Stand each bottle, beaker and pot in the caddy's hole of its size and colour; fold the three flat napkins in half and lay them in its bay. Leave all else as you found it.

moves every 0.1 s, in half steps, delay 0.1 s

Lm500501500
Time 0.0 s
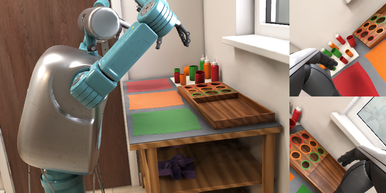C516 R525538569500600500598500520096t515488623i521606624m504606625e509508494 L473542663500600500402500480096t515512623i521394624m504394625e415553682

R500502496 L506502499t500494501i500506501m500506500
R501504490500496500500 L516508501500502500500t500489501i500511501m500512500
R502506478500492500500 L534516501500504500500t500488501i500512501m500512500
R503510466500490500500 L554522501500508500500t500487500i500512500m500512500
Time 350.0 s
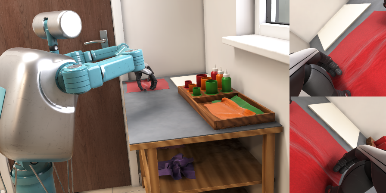C516 R493605663500600500600500507039t515522624i521573625m504581625e483554590 L490605712500600501400500494043t515480624i521426625m504416625e398562690

R488508501i500501501 L488510501m500505500
R488508501t500498501 L488512501
R488508501 L488512501t500501500
R486508501 L488512501
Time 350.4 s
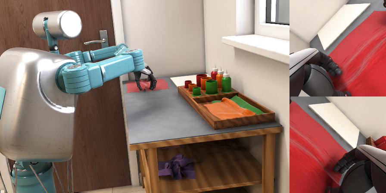C516 R492605663500600500600500506041t515521624i521576626m504579625e483554590 L488605712500600501400501494045t515481624i521426625m504416625e396563691

R488508501 L488512503
R488510501 L488512503
R488508501 L486512501
R486508499 L486512501
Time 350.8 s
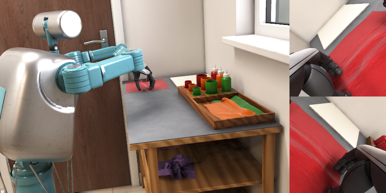C516 R490605663500600500600500506041t515522624i521579626m504578625e483554590 L487605712501600501400501494045t515481624i521426625m504416625e394563692

R486508499 L488512501
R488508501 L488512501
Li500499500
hold
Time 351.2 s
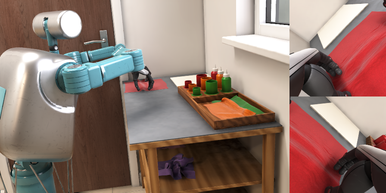C516 R489605663500600500600500506041t515522624i521579626m504578625e482554591 L485605712501600501400501493045t515481624i521426625m504416625e393563693

hold
Rt500498500 Lt500499500i500501500
R494508501t500497500i500496499 L494512503t500495500i500504500m500507500
Rm500498500 Lt500491499i500506499m501508499
R494508501t500497500m500497500 L492510503t501485497i500510499m501511499
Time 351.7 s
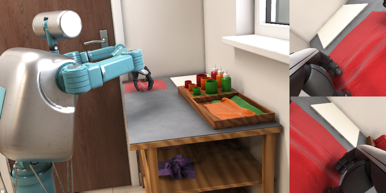C516 R488605663500600500600500506040t515522624i521577625m504577625e482554591 L485605712500600501400500494036t515475624i521430624m504417625e393563693

R494506501t500499500m500498500 Lt502479494i500513497m500514498
Rt500502500m500499500 L494510501i500511497m500513498
R494506501t501512498i500492499m500496499 L494510501t500493499i500506499m500510499
Rt501521495i499486498m500493499 Lt499503502i500500501m500506500
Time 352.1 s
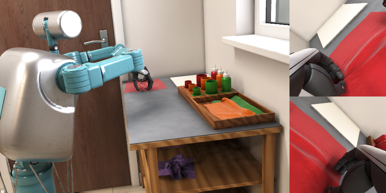C516 R488605663499600500600501506037t516524624i521576625m504577625e482554591 L485605712500600500400500493008t517458619i521441622m504428624e392563693

Rt502526492i499481496m501490498 Lt499507503i500497502m500503501
R496506500i499484496m501491498 Lt499509503i500495502
Rt500506499i500493499m500494500 L494510503t499512503i500492502m500501501
R498504502t499495503i500501501 L494510503t499513503i500491502
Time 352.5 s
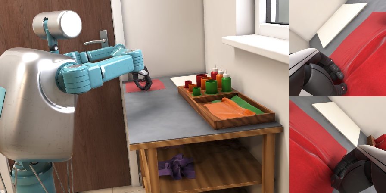C516 R487605663499600500600501507002t517546618i520560622m505567623e482554591 L485605712500600500400500494020t516467623i521437624m504428625e392563693

R498504502t499493504i500502502m500499501 Lt499511502i500491501m500501501
R498506500t499492504m500499501 L496510502i500492501
Rt499483504i501508502m500501502 L496510502t500506501
Rt499483503i501512502m500505502 Lt500505500i500496500m500502500
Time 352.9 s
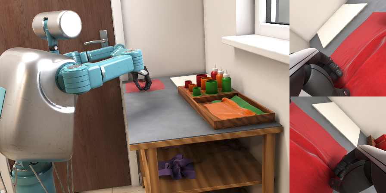C516 R487605663499600500600501507013t516536623i521562624m504567624e482554591 L484605712500600500400500493033t515476624i521429625m504427625e392563693

R500502502500500500500t499484502i501512502m500506502 L500502502500500500500m500503500
Rt500487501i501511501m500506501 Li500498500
Rt500490501m500505501 Lt500501500i500501500
R502504500t500492500i500507500m500504501 L500502500t500499500i500502500
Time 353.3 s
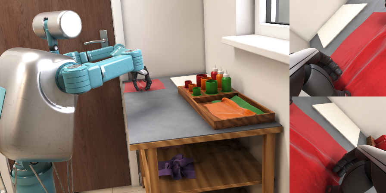C516 R487605663500600500600500507037t515521624i522574625m504572625e482554591 L484605712500600500400500494037t515479624i521427625m504429625e392563693

Rt500495500i500504500
Ri500499500 Lt501498500m500502500
Rt500499500i500497500 Lt501493499i500503499m500503499
Rt500501500i500496500 Lt501488498i500506499m500505499
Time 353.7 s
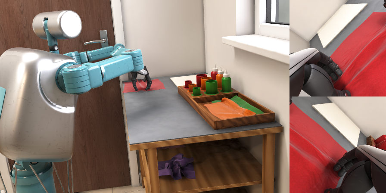C516 R487605663500600500600500507041t515517624i521575625m504572625e482554591 L484605712500600500400500494033t515477624i521428625m504430625e392563693

Rt500502500 L500504500t501481496i500511498m500507498
R502506500t500503500i500497500 L500504500t501483495i500511498m500507498
Rt500503500 L500506500t501491498i500507499m500505499
Rt500504500 L500506502t500500501i500502500
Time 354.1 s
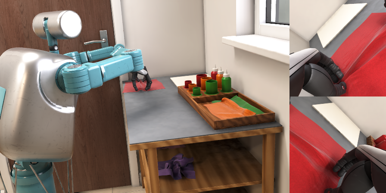C516 R487605663500600500600500507038t515519624i521572626m504572625e482554591 L484605712500600500400500493005t516459620i521440623m504438623e392564693

Rt500504500 Lt499505502i500498501m500501501
Rt500505500i499498500 L500506500t499506502
Rm499503501 Lt499506502i500498501
R502504500t500505500 L500508502t500505502i500497501m500500501
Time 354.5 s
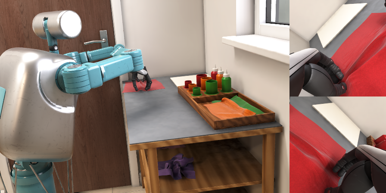C516 R487605663499600500600501507035t515521625i521571626m504572625e482554591 L484605712500600500400500493010t516463622i521439624m504438624e392564693

hold
R504506500t501504500i500501500m500502501 Lt500505501i500497501
L500508500
Rt501503499m500501500 Lt499505501i500498501
hold
Rt500505499i501496500m500497500
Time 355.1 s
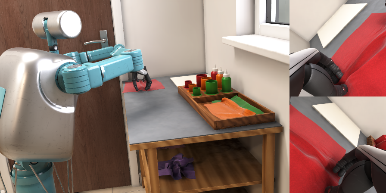C516 R487605663499600500600501507034t515523625i521571626m504572625e482554591 L485605712500600501400500493013t515466623i521438624m504439624e392564693

Rt500508499i500496499m500498500 L500506502t500504501i500497501m500498501
R502504500t501518495i500489497m500494498 Lt500506501i500496501m500495501
Rt503528490i499482494m500491497 Lt500507501i500495501m500494501
R500504500t502522492 Li500494501m500493501
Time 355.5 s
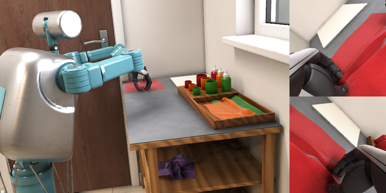C516 R487605663500600500600500507015t516535622i521563624m504568624e482554591 L485605712500600500400500494015t515468623i521438624m504438624e392564693

R500504500t501509497i500493498 Lt500507501i500494501m500494501
R502504500t500500501i500498501m500499501 Li501494501m500495501
R502504500t500497502i500500501m500501501 Lt499506501i501494501m500496501
R502506500t499495503m500501502
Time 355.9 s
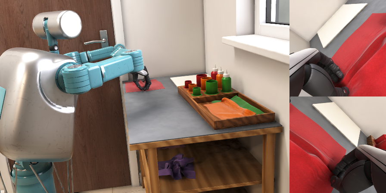C516 R487605663500600500600500507001t517543620i520558623m504562623e482555591 L485605712500600500400500494024t515473624i521434625m504433625e392564693

Rt499495502i500502501 Lm500497501
Rt499495502 Lt500500501i500500501m500501501
R500506500t499494502i501504502m500502502 Lt500495499i499503500m500501500
Rt499491502i501506502m500503502 L500508500t501484496i499509498m500505499
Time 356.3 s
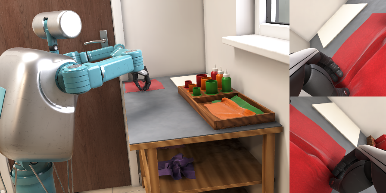C516 R487605663500600500600500507005t516539622i520558623m504561624e482555591 L485605712500600500400500493026t515473624i521433625m504433625e392563693

Rt499489502i501507502m500504502 Lt502475492i499516495m500509497
R500506502t499489502i500507502 L498506502t502483495i500513496m500507498
Rt500490502i500508502m500505502 Lt501494499i500505499m500504499
R500506500t500490502i500508502m500505502 L500504502t500502501i500501500
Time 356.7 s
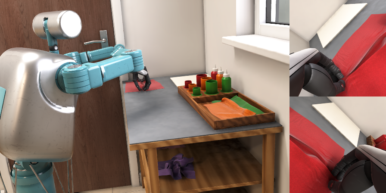C516 R487605663500600500600500507013t515533623i521561624m504562624e482554591 L485605712500600500400500494000t517456620i521443623m504440623e392564693

Rt500491502i500508502m500505502 L500506500t499504502i500500501m500499501
R502506500i500507501m500505501 Lt499505502i500499501
Rt500493501 Lt499506502i500498501m500499501
R502506500t500499500i500501500m500501500
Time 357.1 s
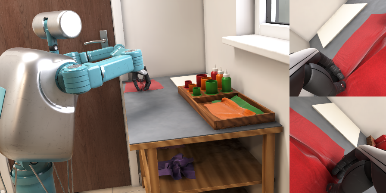C516 R487605663500600500600500507024t515528624i521567626m504566625e482554591 L485605712500600500400500493003t516460622i521443624m504440624e392564693

Rt500507499i500494499m500497500 Lt499506502i500497501m500499501
Rt501515496i500489497m500494498 Lt499508502i500495501m500498501
Rt502524492i500484495m500491497 Lt499509502i500494501m500497501
R500504500i500488496 Lt499510502i500494501
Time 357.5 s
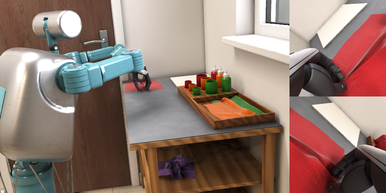C516 R487605663500600500600500507009t516537622i521559624m504563624e482555591 L485605712500600500400500493006t516462622i521441624m504440624e392564693

Rt501508497i500495499m500496499 Lt500510503i501495502m500496502
Rt500503500i499497500m500500501 Lt500510502i501495502
Rt500500501i499499500m500501501 Lt500509502m500496502
Rt500498501m500501501 Lt500508501
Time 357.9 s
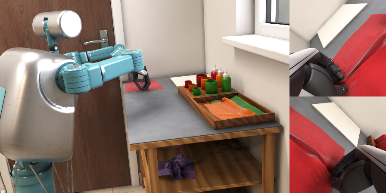C516 R487605663500600500600500507000t516542621i521556624m504559624e482555591 L484605712500600500400500493016t515469624i521438625m504438625e392564693

Rt500496502i500501501 Lt500507501i500496501
Rt500495502m500501501 Li500495501m499496501
Ri501502501
Rt500497501
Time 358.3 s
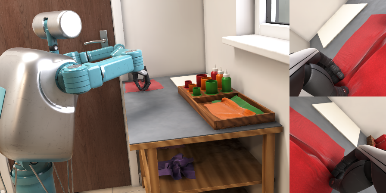C516 R487605663500600500600500507004t516539623i521557624m504559624e482554591 L484605712500600500400500493019t515471624i521437625m504437625e392564693

Lt500504501
Rt500497501
Rt500501500i500499500m500499500 L500508500t500502501i500498501m500499501
Rt501510496i499493498m500496499 L500502502t500496499i500502499m500501499
Rt502521490i499486494m500492497 L500496502498500502500t501494498i500504499m500502499
Rt503526487i499483492m500491496 L498490500t500496499i500502499m500501499
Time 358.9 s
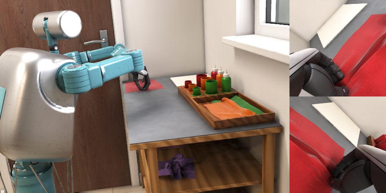C516 R487605663499600500600501507000t516541622i521555624m504556624e482555591 L484605712499600500400499493016t515468624i521438625m504437625e392563693

L498486498t500503500i500497500m500497500
Rm501494497 L496490500t499510501i500491501m500492501
Rt503524488i498483493 L496494500t500507501i500494501m500495501
Rt503524488m501493497 L496498500t500509501i500491501m500493501
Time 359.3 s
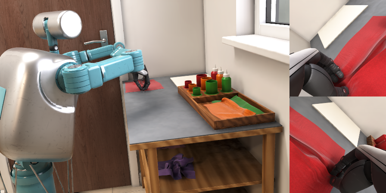C516 R487605663499600500600501507000t516543622i525553623m504555623e482554591 L484602712499600500400499493027t515474624i521432625m504432625e391562694

Rt503525488 L496500500t500503500i500497500m500498500
Ri492488495m500491497 L496502498t500508500i500493500m500493500
Rt504524488 L496500498t500502500i500499500m500499500
Rt504524487i493486493 L496502500t500506500i500494500m500494500
